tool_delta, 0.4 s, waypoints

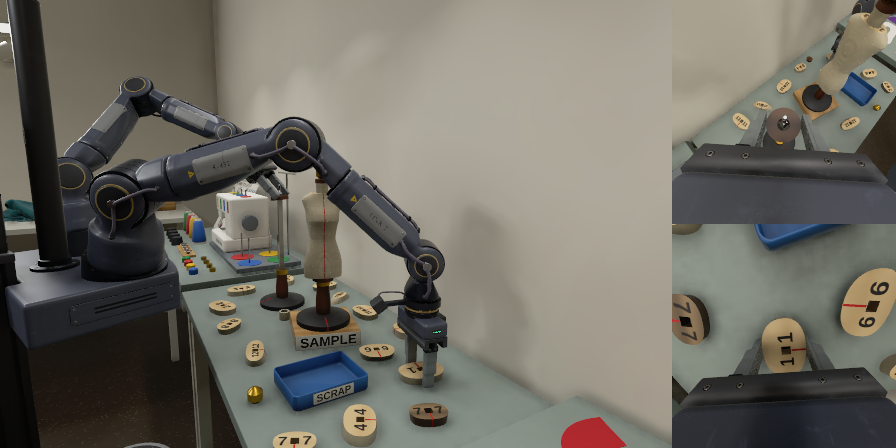R 161 416 722, 0 100 0, -30 0 96, 58. L -158 107 1124, 65 72 -24, -35 0 -94, 49. Base. Camera 429, 0 17 99, 100 0 0

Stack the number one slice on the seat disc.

R500500500500500500498 L397500608500492500498 B500500500
